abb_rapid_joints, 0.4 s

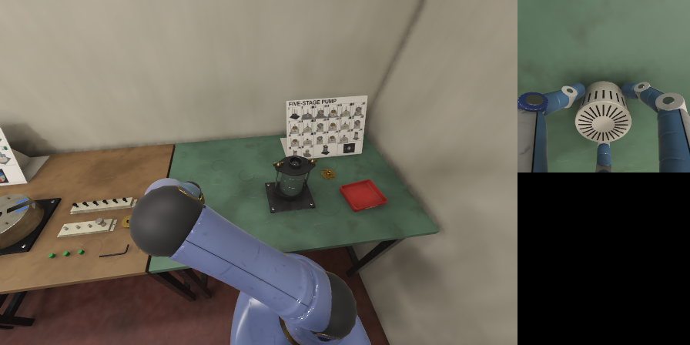R joints -71 47 -37 109 44 39 -53, 389 297 879, 0 0 -100, 50 86 0, 58, tips 0 -35 146, 30 17 146, -36 21 146. Torso joints 595. Base. Head -9 49. Camera 17 140 1617, 65 -10 -75, -15 -99 0
MoveAbsJ [-70.9,46.8,-36.9,109.1,44.0,39.1,-52.9], vmax, fine, tool0;
g_MoveTo 58.3;
Set_thumb [0.0,-35.3,146.3];
Set_index [29.6,17.0,146.4];
Set_middle [-36.3,21.2,146.5];
Set_torso [594.9];
Set_base [0.0,0.0,0.0];
Set_head [-8.5,48.7];

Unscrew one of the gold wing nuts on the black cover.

MoveAbsJ [-72.9,39.8,-41.8,110.2,37.7,44.3,-50.1], vmax, fine, tool0;
g_MoveTo 101.1;
Set_thumb [0.0,-59.1,146.3];
Set_index [51.4,29.8,146.5];
Set_middle [-54.9,31.7,146.6];
